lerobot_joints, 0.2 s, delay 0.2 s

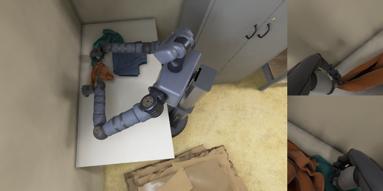R joints 47 3 -38 57 21 -46 10, 727 -22 821, 21 8 -98, 91 36 22, 9, tips 15 35 125, 21 59 126, 4 59 125, -13 60 121, -27 62 109. L joints 61 50 -81 107 21 -78 92, 586 256 869, 18 3 -98, -89 -43 -17, 0, tips 17 -38 124, 21 -52 126, 8 -52 126, -12 -47 122, -28 -49 109. Torso joints 691. Base. Camera -16 444 2025, 17 -28 -94, -89 -46 -2
{"right_j1.pos": 47.0, "right_j2.pos": 3.0, "right_j3.pos": -37.7, "right_j4.pos": 56.5, "right_j5.pos": 20.6, "right_j6.pos": -45.9, "right_j7.pos": 10.1, "right_grip.pos": 10, "right_thumb_x.pos": 15.0, "right_thumb_y.pos": 34.6, "right_thumb_z.pos": 124.9, "right_index_x.pos": 21.2, "right_index_y.pos": 58.8, "right_index_z.pos": 125.5, "right_middle_x.pos": 4.0, "right_middle_y.pos": 59.1, "right_middle_z.pos": 125.2, "right_ring_x.pos": -12.6, "right_ring_y.pos": 59.8, "right_ring_z.pos": 121.5, "right_little_x.pos": -27.0, "right_little_y.pos": 61.7, "right_little_z.pos": 109.1, "left_j1.pos": 61.2, "left_j2.pos": 50.3, "left_j3.pos": -80.5, "left_j4.pos": 107.4, "left_j5.pos": 21.3, "left_j6.pos": -77.5, "left_j7.pos": 91.8, "left_grip.pos": 0, "left_thumb_x.pos": 17.0, "left_thumb_y.pos": -37.7, "left_thumb_z.pos": 124.4, "left_index_x.pos": 21.4, "left_index_y.pos": -52.0, "left_index_z.pos": 126.2, "left_middle_x.pos": 8.2, "left_middle_y.pos": -52.3, "left_middle_z.pos": 126.2, "left_ring_x.pos": -12.1, "left_ring_y.pos": -47.4, "left_ring_z.pos": 121.8, "left_little_x.pos": -28.0, "left_little_y.pos": -49.2, "left_little_z.pos": 109.1, "t1.pos": 690.8, "forward.pos": 0.0, "left.pos": 0.0, "turn_left.pos": 0.0}

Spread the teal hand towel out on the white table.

{"right_j1.pos": 47.0, "right_j2.pos": 2.8, "right_j3.pos": -37.8, "right_j4.pos": 55.4, "right_j5.pos": 21.0, "right_j6.pos": -45.6, "right_j7.pos": 9.8, "right_grip.pos": 12, "right_thumb_x.pos": 15.9, "right_thumb_y.pos": 33.5, "right_thumb_z.pos": 124.9, "right_index_x.pos": 21.2, "right_index_y.pos": 59.4, "right_index_z.pos": 125.6, "right_middle_x.pos": 3.9, "right_middle_y.pos": 59.8, "right_middle_z.pos": 126.0, "right_ring_x.pos": -12.6, "right_ring_y.pos": 60.2, "right_ring_z.pos": 121.5, "right_little_x.pos": -28.0, "right_little_y.pos": 61.7, "right_little_z.pos": 109.1, "left_j1.pos": 60.7, "left_j2.pos": 53.5, "left_j3.pos": -79.9, "left_j4.pos": 109.6, "left_j5.pos": 21.8, "left_j6.pos": -76.7, "left_j7.pos": 91.3, "left_grip.pos": 0, "left_thumb_x.pos": 22.0, "left_thumb_y.pos": -81.3, "left_thumb_z.pos": 98.1, "left_index_x.pos": 18.2, "left_index_y.pos": -24.5, "left_index_z.pos": 111.7, "left_middle_x.pos": 4.8, "left_middle_y.pos": -38.0, "left_middle_z.pos": 118.2, "left_ring_x.pos": -12.1, "left_ring_y.pos": -47.3, "left_ring_z.pos": 121.8, "left_little_x.pos": -27.7, "left_little_y.pos": -49.9, "left_little_z.pos": 109.1, "t1.pos": 690.5, "forward.pos": -0.1, "left.pos": 0.0, "turn_left.pos": 0.0}
